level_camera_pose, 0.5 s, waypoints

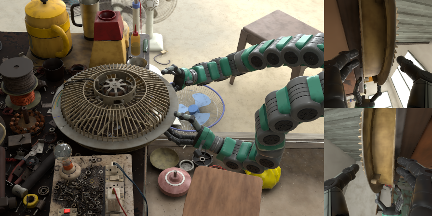R 28 1133 1376, -71 -30 -63, -22 95 -20, 79, tips 0 -49 145, 12 47 146, -12 47 146. L 70 1134 1161, -90 -28 32, 27 -96 -9, 78, tips 0 48 145, 12 -47 146, -12 -47 146. Camera 1163, 2 67 74, 100 -3 0
R507783594429470437478595480079t500500500i500500500m500500500 L517784540410472532527404491078t500500500i500500500m500500500

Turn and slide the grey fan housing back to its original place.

R520779602429470436478596480078 L526781529415481550516402490079i500499500m500499500
